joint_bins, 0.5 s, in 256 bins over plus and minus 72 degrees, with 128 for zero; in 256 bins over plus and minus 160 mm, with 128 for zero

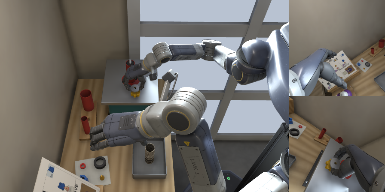R joints 72 65 -74 104 48 -78 32, 509 -343 225, 0 0 -100, 99 -15 0, 35, tips 15 20 124, 24 70 126, 6 71 125, -10 40 62, -21 40 56. L joints 23 104 -33 71 61 -109 29, 555 135 578, 9 -13 -99, -98 17 -11, 96, tips 15 12 123, 21 -106 124, 4 -106 125, -13 -107 122, -28 -104 102. Torso joints 594. Base. Camera 522 486 1163, -5 -64 -77, -100 6 1

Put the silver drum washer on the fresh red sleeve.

122 149 149 122 149 112 126 52 129 131 127 128 126 128 128 127 128 128 128 126 127 128 126 128 128 128 128 128 128 128 255 128 128 128 128 128 128 128 128 128 128 128 128 128 128 128 128 128 128 128
